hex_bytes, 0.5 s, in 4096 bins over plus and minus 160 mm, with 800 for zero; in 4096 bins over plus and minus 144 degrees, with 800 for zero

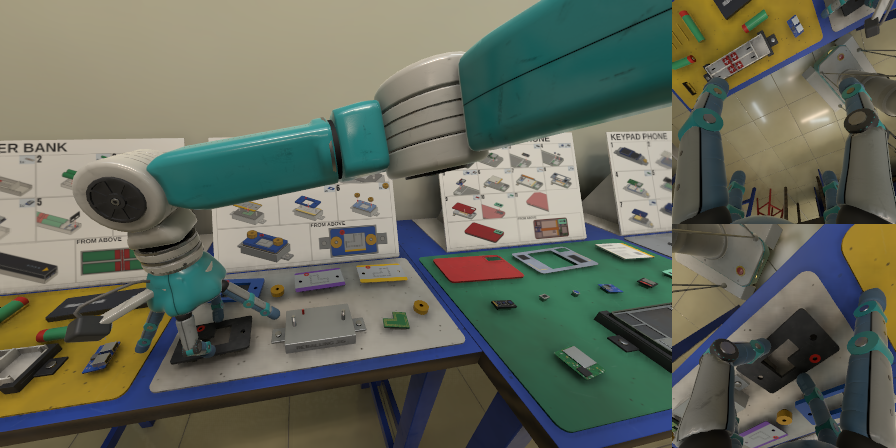R -176 280 218, 8 100 2, -24 0 97, 42, tips 0 -27 123, 87 0 116, 0 28 123, -87 0 116. L -394 43 73, 0 100 0, 89 0 46, 126, tips 0 73 123, 73 0 123, 0 -73 123, -73 0 123. Base. Camera 313, 0 45 90, 100 0 0

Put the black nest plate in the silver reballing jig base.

4B97BE65C7FF7FA81DC9C8008008007B080082A80080080085880082A800800800800800800000800800800800800800800800800800800800800800800
